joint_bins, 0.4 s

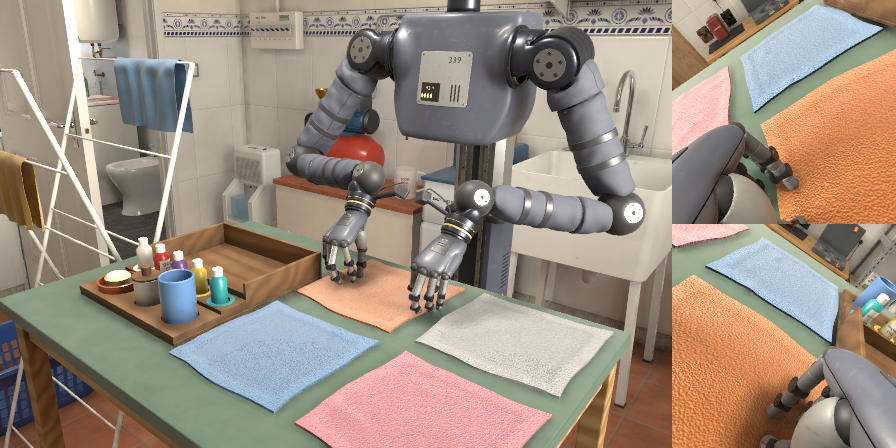R joints 13 35 -67 125 -10 -78 77, 354 -63 18, 3 14 -99, 100 -1 3, 27, tips 15 21 124, 21 50 126, 4 75 125, -13 56 123, -28 55 110. L joints -11 27 -34 127 -6 -68 47, 364 115 17, 3 -14 -99, -100 1 -3, 32, tips 14 -17 124, 21 -56 126, 4 -72 125, -12 -53 122, -28 -55 109. Torso joints 810. Base. Camera 1237 634 507, -73 -61 -32, -64 77 -1

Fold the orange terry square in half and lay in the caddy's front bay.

128 128 128 128 128 128 128 0 131 154 119 127 116 122 128 120 126 128 130 127 128 132 128 128 128 128 128 128 128 128 59 128 121 127 128 133 127 128 130 127 128 126 128 128 127 128 128 128 128 128
